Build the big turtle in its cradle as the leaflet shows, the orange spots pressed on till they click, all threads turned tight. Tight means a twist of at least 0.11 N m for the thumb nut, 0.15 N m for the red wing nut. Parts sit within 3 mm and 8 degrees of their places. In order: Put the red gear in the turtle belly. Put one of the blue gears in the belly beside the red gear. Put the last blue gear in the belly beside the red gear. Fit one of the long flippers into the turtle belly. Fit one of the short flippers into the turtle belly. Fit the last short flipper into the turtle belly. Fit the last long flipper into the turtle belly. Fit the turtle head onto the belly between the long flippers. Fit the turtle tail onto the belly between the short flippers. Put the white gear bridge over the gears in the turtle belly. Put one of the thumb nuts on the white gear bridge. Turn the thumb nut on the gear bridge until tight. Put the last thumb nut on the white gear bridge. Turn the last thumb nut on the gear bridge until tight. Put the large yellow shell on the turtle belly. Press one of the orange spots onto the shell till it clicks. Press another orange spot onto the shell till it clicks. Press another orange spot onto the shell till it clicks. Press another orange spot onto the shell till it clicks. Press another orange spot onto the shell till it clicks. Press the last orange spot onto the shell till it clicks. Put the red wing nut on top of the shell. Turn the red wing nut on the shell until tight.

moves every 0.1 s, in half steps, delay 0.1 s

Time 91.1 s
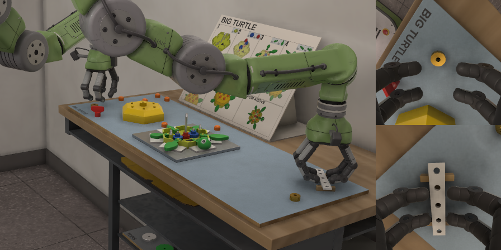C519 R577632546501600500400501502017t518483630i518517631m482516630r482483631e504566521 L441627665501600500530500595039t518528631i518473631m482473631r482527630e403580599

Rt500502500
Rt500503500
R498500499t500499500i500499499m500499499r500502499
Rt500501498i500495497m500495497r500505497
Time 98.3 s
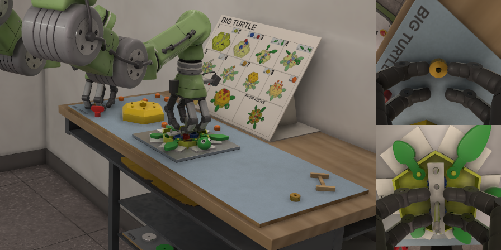C519 R503625600500600500556500417015t518483630i518514629m482514630r482484630e467568532 L441635665500600500530500595017t518517631i518483631m482485631r482515631e403582598

R508428486500514500500i500507501m500507500r500495500 Lt500499498i500505497m500504498r500496498
R521404471500530500500r500496500 L498498499t500495496i500509494m500507495r500493495
R535412450500556500500i500503501 L498482499t500492496i500512494m500510494r500490494
R549434431498576501500 L501458498i500510495
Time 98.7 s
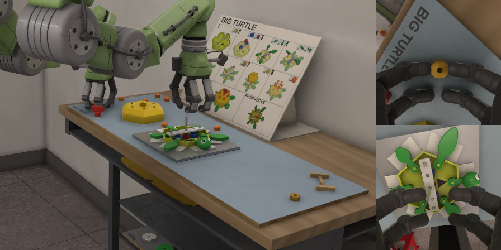C519 R506609596500600501542501409025t518479630i518520630m482521630r482479631e467564531 L441634665500600500530500595015t518517630i518485629m482490628r482510628e403582598

R560462419498590501500m500501500e511476470 L501424496t500491496i500512495m500506498r500494498e503494505
R568486413498596499500 L504400495i500513495m500505499r500495499
R571502410498598501500 L523394486498506501500
R573514410498598501500 L544404471498516501500
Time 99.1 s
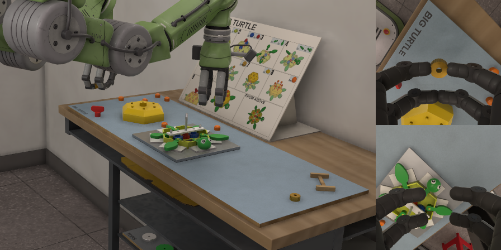C519 R521603576500600501467501406026t518479630i518521631m482522631r482479631e470561522 L443614663501600501532499595014t518515630i518485631m482494627r482506627e405576600

R577522411498598499500 L564430449499526502500
R577526410498598499500 L578454430499532502500t500493497i500511495m500502499r500497499
R578526408500596500500 L583468417498536499500t500494497i500510495r500499499
R578528406499596498500 L581476413498538499500t500495498i500509496m500501500r500499500
